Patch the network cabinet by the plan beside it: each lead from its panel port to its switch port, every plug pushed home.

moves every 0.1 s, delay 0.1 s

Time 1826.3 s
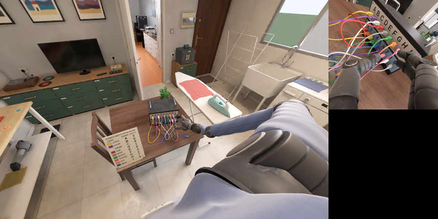C543 R521713434435541564546454576042t500482677i515546678m485546678e647599350

R490506498
R491506497
R495502500
R498499502e496501504
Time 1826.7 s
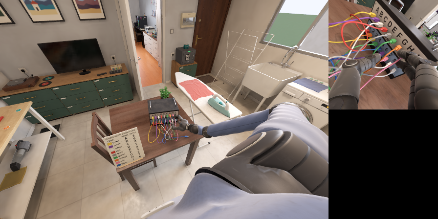C543 R517716434435541563545455577042t500482677i515546678m485546678e645603350

R499498504
R499498504
R499498503
R499498503
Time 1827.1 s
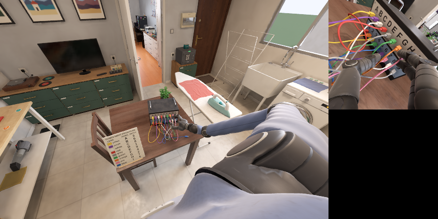C543 R517716436435541563545454577042t500482677i515546678m485546678e644602351

R498497503m500501500
R498497503m500503500
R498497504i500501501m500507501
R498497505i500502501m500511501
